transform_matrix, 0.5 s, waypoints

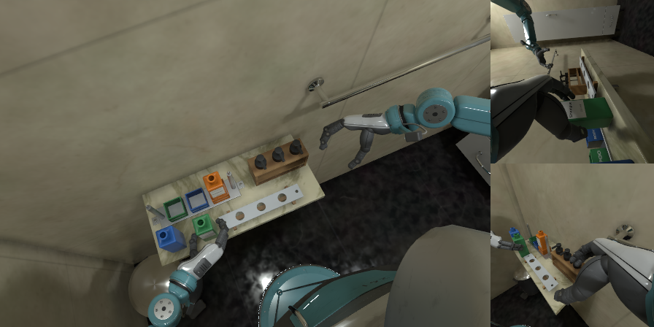R 391 -189 185, -25 59 -77, 92 38 0, 67, tips 15 6 124, 21 88 125, 4 88 125. L 393 191 68, 80 -19 -57, 5 96 -26, 64, tips 11 -7 124, 21 -86 125, 5 -87 125. Base. Camera 192 111 859, 39 -11 -92, -44 -90 -7
right matrix: -0.292 0.924 -0.248 0.391 0.707 0.384 0.594 -0.189 0.644 -0.002 -0.765 0.185; gripper: 0.067; thumb: 0.015 0.006 0.124; index: 0.021 0.088 0.125; middle: 0.004 0.088 0.125
left matrix: -0.602 0.047 0.797 0.393 -0.184 0.963 -0.195 0.191 -0.777 -0.264 -0.572 0.068; gripper: 0.064; thumb: 0.011 -0.007 0.124; index: 0.021 -0.086 0.125; middle: 0.005 -0.087 0.125
base: 0.000 0.000 0.000

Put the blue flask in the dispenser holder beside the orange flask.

right matrix: -0.292 0.924 -0.248 0.391 0.707 0.383 0.594 -0.189 0.644 -0.002 -0.765 0.185
left matrix: -0.602 0.046 0.797 0.372 -0.184 0.963 -0.195 0.197 -0.777 -0.264 -0.572 0.096; gripper: 0.066; thumb: 0.015 -0.006 0.124; index: 0.021 -0.087 0.125; middle: 0.005 -0.088 0.125
